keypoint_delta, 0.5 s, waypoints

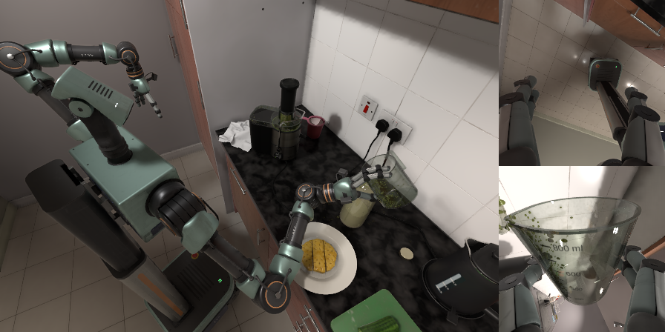R 378 556 435, 88 -45 -16, -44 -89 4, 92, tips 0 -56 146, 12 54 147, -12 54 147. L -460 573 898, 0 100 0, 75 0 -66, 126, tips 0 75 145, 12 -74 147, -12 -74 147. Camera 1770, -3 73 68, 100 4 0

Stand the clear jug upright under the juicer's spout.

R500497500493481504505509521t500534497i500473499m500473499 L500500500500500500500500500
